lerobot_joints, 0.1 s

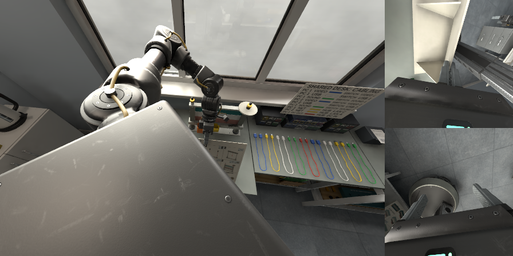R joints 14 48 -117 81 7 -31 149, 59 -401 653, 0 0 -100, -71 -71 1, 110. L joints 84 54 -116 118 -54 10 -72, 329 272 1008, -33 -36 -87, -59 -64 49, 3. Torso joints 925. Base. Head 55 57. Camera 91 58 1608, 32 45 -83, 82 -58 0
{"right_j1.pos": 14.0, "right_j2.pos": 47.8, "right_j3.pos": -117.3, "right_j4.pos": 80.5, "right_j5.pos": 7.3, "right_j6.pos": -31.3, "right_j7.pos": 149.2, "right_grip.pos": 100, "left_j1.pos": 84.0, "left_j2.pos": 54.1, "left_j3.pos": -116.4, "left_j4.pos": 118.3, "left_j5.pos": -54.4, "left_j6.pos": 10.4, "left_j7.pos": -72.2, "left_grip.pos": 2, "t1.pos": 925.0, "forward.pos": 0.0, "left.pos": 0.0, "turn_left.pos": 0.0, "pan.pos": 54.9, "tilt.pos": 56.6}

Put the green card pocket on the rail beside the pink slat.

{"right_j1.pos": 14.1, "right_j2.pos": 48.0, "right_j3.pos": -117.3, "right_j4.pos": 80.8, "right_j5.pos": 7.4, "right_j6.pos": -31.5, "right_j7.pos": 149.1, "right_grip.pos": 100, "left_j1.pos": 83.7, "left_j2.pos": 54.0, "left_j3.pos": -116.5, "left_j4.pos": 117.8, "left_j5.pos": -54.1, "left_j6.pos": 10.8, "left_j7.pos": -72.6, "left_grip.pos": 0, "t1.pos": 924.6, "forward.pos": 0.0, "left.pos": 0.0, "turn_left.pos": 0.0, "pan.pos": 54.8, "tilt.pos": 56.6}
